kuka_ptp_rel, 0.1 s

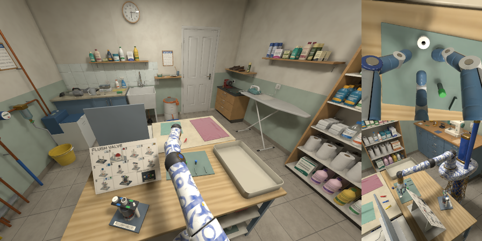R joints -15 78 -59 40 61 71 97, 745 -19 901, 16 -1 -99, -44 -90 -6, 36, tips 0 -26 147, 22 13 146, -23 13 146. Torso joints 575. Base. Camera 28 128 1624, 83 -22 -51, -25 -97 0

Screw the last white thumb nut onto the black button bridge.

PTP_REL {A1 1.43, A2 1.70, A3 0.51, A4 -2.70, A5 0.26, A6 -0.61, A7 1.84}
GRIP(36.1)
